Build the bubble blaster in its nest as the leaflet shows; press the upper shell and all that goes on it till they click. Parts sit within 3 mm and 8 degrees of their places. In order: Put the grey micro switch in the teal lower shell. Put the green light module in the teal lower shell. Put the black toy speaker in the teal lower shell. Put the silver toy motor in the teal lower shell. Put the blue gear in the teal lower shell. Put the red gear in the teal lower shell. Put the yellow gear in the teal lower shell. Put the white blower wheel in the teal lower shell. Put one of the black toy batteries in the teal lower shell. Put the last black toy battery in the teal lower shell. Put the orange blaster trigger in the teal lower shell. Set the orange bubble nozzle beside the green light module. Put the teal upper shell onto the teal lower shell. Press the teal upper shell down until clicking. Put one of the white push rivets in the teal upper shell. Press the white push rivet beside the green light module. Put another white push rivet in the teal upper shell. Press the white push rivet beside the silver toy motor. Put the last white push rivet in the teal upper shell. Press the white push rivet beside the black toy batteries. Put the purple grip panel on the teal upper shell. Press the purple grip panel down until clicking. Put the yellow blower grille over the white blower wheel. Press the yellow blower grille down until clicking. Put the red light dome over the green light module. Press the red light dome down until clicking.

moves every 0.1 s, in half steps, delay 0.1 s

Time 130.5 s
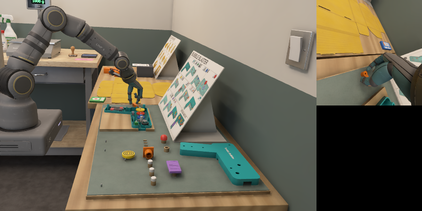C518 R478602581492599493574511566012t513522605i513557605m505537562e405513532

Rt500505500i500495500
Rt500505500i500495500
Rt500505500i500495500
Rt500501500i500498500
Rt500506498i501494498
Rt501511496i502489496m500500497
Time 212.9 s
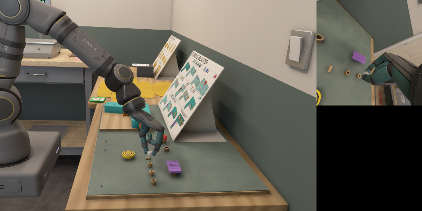C518 R500590436496599483593497463002t513529604i513549605m505537555e412502448

R441492645m500500498
R440496649500494500500
R439498651500494500500
R439498653500494500500
R439498653500494500500
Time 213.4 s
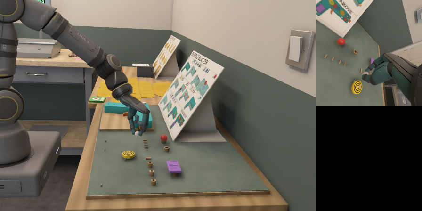C518 R489589464498598483594497467002t513529604i513549605m506537553e405501448

R439498653500494500500
R439498653500492500500
R437498652
R437498652500494500500
R437498652500494498500
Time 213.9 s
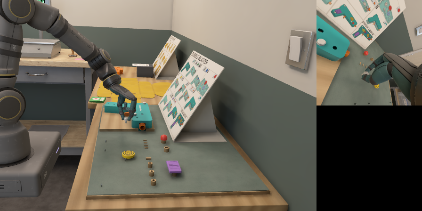C518 R477588493499598482596496471002t513529604i513549605m506537553e407502455

R439500653500494498500
R439500653500492500500
R439500653502492500500
R437498652
R439498651502494500500
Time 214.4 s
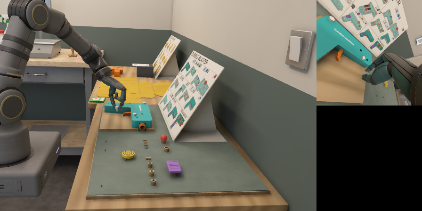C518 R465588522500598482597495475002t513529604i513549605m506537553e411507469

R438498649500494500500
R441500643500494500500
R452512615500494500500
R466524581
R482524544
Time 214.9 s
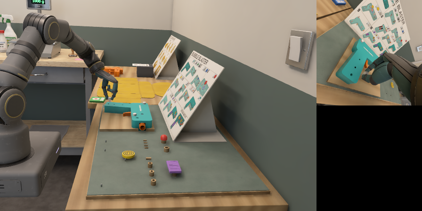C518 R454589549501598481597495478002t513529604i513549605m506537553e412518486

hold
hold
hold
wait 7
R501498498
hold
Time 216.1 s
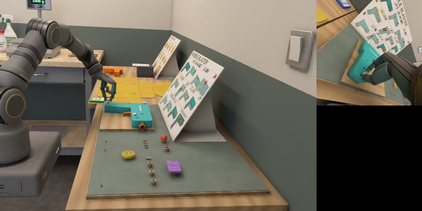C518 R453591553502598482598495479002t513529604i513549605m506537553e412522491

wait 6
R502500500
R502502500
R502506500
R501508498
R501510498
R501512498
hold
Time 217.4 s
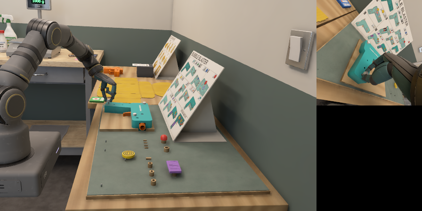C518 R453592553501598482598495479002t513529604i513549605m506537553e412522491

hold
hold
hold
hold
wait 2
R500500500t501507498i501493498
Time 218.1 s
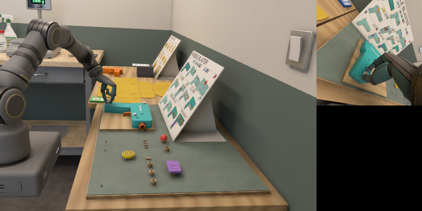C518 R453594553501598482598495479002t513529604i513549605m506537553e412523491

R500502500t501500500i500499500
Rt500499500i500501500
Rt500498500i500501500
Rt500498500i500502500
R501498498t500498500i500502500
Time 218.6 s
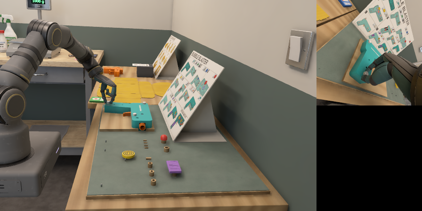C518 R453594553502598482598495479006t513526604i513551606m506537553e412523492

R507486496t500498500i500503500
R515476494500500502500m500500502
R523478492501500504500i500502500m500498504
R527490491501500506500t500499500m500499506
R521506493m500500503
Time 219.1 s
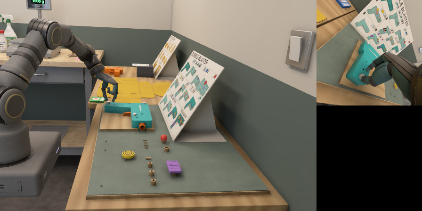C518 R455591553501598482598496479009t513524604i513555606m506536556e413522491

R513520495m500500502
R505530497m500500502
R503540495
R503542495m500500502
Rm500500502
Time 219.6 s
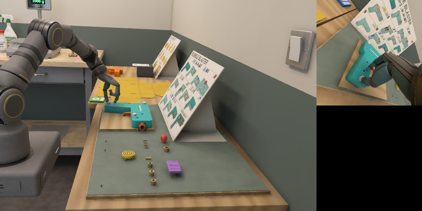C518 R456593553499599483598498479012t511522604i513555606m506536560e414522491

hold
R504500499500500500500t504501501i500501499
Ri500501500
R504500499t505501502
Rt506502501
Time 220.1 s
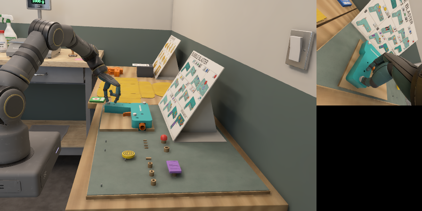C518 R456593553497599484598499479012t510521604i513556605m506536562e414523491

hold
R501502498t506502500
R501500498
R501498498t506503500
R501498498t506503500
R501494496
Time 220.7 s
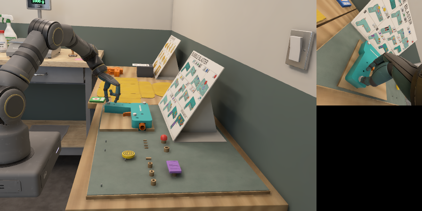C518 R456592553498599484598499479012t512522605i513556606m506536562e414522490

R502488491499502502500t504501500i499501500
R509478477t503495500i500506500
R519468460500500502500t499488500i500511500m500501501
R536470429502496501500t496489499
R552478396504492499500
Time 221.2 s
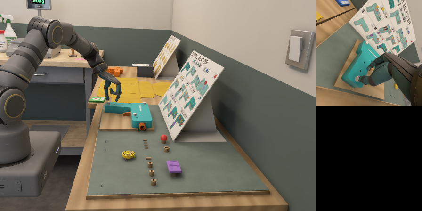C518 R457590551497599483598499479018t517518605i513562606m506536562e414520488

R567490370506492499500
R573496356506490499500
R574498352506490499500
R574498350506490499500
R574498350506490500500t499500500
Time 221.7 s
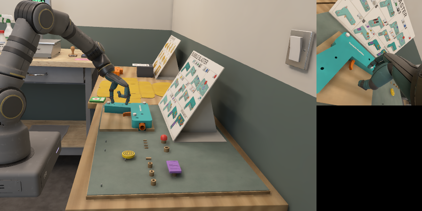C518 R469587528499599487599499484028t513511604i513567606m506537563e413508471

R574500350506490500500
R576500349506490500500
R576500349506490499500
R576500349506490499500
R574498352506490499500
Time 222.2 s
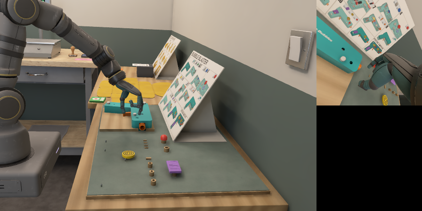C518 R483587500499600491600500491028t513511604i513567606m506537563e408502456

R574498352506490499500
R574498352506490499500
R576498349506490499500
R578498349506492499500
R578498349504490499500
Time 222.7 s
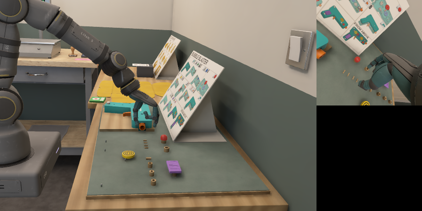C518 R498587473500600495600500498028t513511604i513567606m506537563e407501449

R578498349504490499500
R576498351504490499500
R573500356506490499500
R559512382
R543524415504494499500
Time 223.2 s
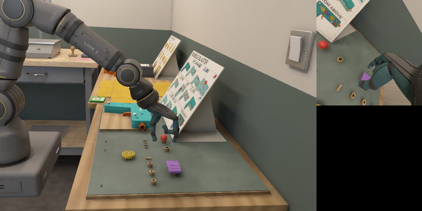C518 R512587445500600498600500503028t513511604i513567606m506537563e417504445

R525524451
R513516476
hold
hold
hold
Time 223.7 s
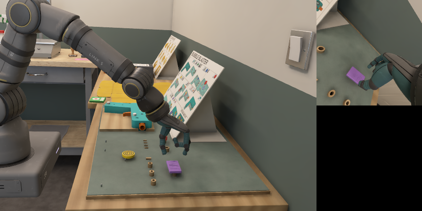C518 R518590434500600500600500506028t513511604i513567606m506537563e424506440

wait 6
R500500500
hold
hold
R500500500
hold
hold
R500500500
hold
hold
R501520504500492500500
R500538506500486500500
R500552506
R499552504
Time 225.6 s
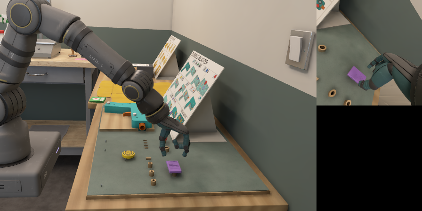C518 R518593434500600500600500509028t513511604i513567606m506537563e425507439

R500542502500496500500
R500532502t500503500i500497499
R500520500t500505500i500495499
R500512500t500505500i500495500
Rt500504500i500496500
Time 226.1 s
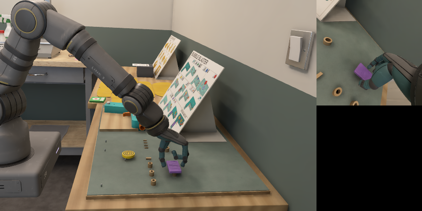C518 R518601435500600500599500513025t513513604i513565605m506537563e428509437

Rt500504500i500496500
Rt500504500i500501500
hold
Rt500502500i500497500
Rt501505499i501491499m500500498
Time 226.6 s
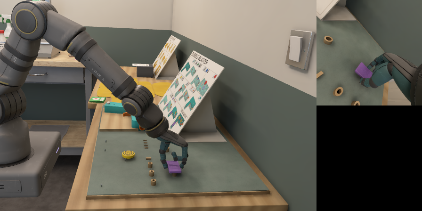C518 R518601435500600500599500513019t513518604i513563605m506537563e429509436

Rt500508498i501487498m500500497
Rt501509498i501489498
R500496500t501511498i501489498m500500497
R500476500
R496456507500496500500m500500497
R483446537500486500500
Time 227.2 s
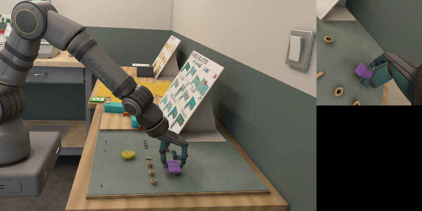C518 R518601435500600500599500513018t513519604i513561605m506537558e428509437

R465450575500474500500
R449464612500464500500m500500498
R439478635500456500500
R433488646502452500500
R430494649502448500500m500500498
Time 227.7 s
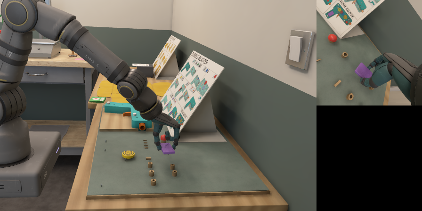C518 R511593449501600500596500528018t513519604i513561605m506537555e420505440

R431494651500448502500
R431494651500448502500
R431494651500448502500
R431494651500448500500
R431494651500448500500
